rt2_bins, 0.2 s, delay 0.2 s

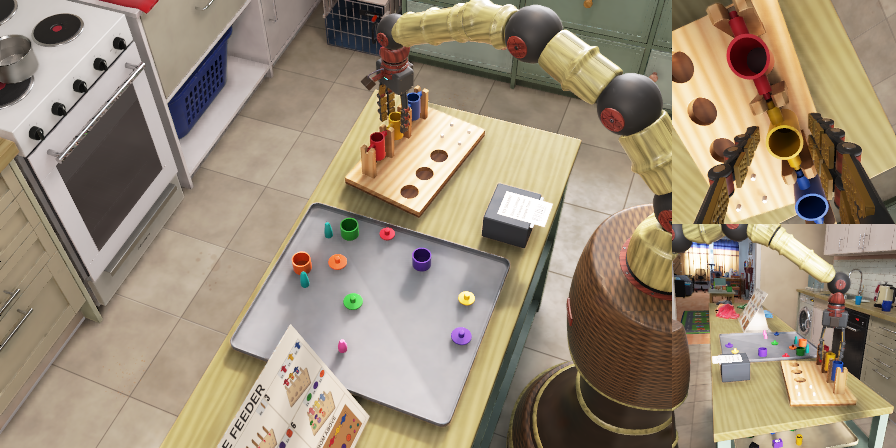R 598 -518 118, 0 0 -100, 63 -77 0, 56. Base. Camera 557 1012 1580, 9 -63 -77, -100 -6 -7

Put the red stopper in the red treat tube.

0 129 142 153 128 127 143 147 128 128 128
